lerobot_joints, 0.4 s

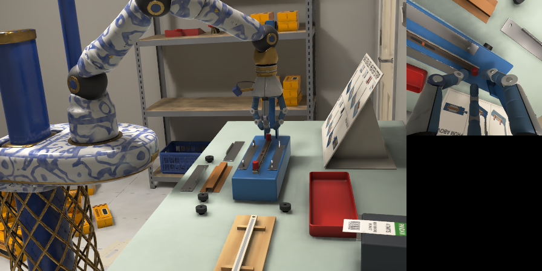R joints 20 46 49 91 -38 61 -51, 555 116 988, 0 0 -100, -1 100 0, 26, tips 0 -21 147, 18 10 147, -18 10 146. Torso joints 593. Base. Camera 764 -1236 1367, -28 92 -28, 96 27 -7
{"j1.pos": 19.5, "j2.pos": 46.2, "j3.pos": 49.4, "j4.pos": 90.6, "j5.pos": -38.4, "j6.pos": 61.4, "j7.pos": -50.6, "grip.pos": 18, "thumb_x.pos": 0.0, "thumb_y.pos": -21.1, "thumb_z.pos": 146.8, "index_x.pos": 17.8, "index_y.pos": 10.2, "index_z.pos": 146.5, "middle_x.pos": -18.0, "middle_y.pos": 10.4, "middle_z.pos": 146.3, "t1.pos": 593.1, "forward.pos": 0.0, "left.pos": 0.0, "turn_left.pos": 0.0}

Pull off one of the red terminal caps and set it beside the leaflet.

{"j1.pos": 19.1, "j2.pos": 47.2, "j3.pos": 48.4, "j4.pos": 91.8, "j5.pos": -39.3, "j6.pos": 59.3, "j7.pos": -49.7, "grip.pos": 18, "thumb_x.pos": 0.0, "thumb_y.pos": -21.5, "thumb_z.pos": 146.9, "index_x.pos": 18.1, "index_y.pos": 10.4, "index_z.pos": 146.7, "middle_x.pos": -18.3, "middle_y.pos": 10.6, "middle_z.pos": 146.4, "t1.pos": 593.0, "forward.pos": 0.1, "left.pos": 0.2, "turn_left.pos": 0.0}
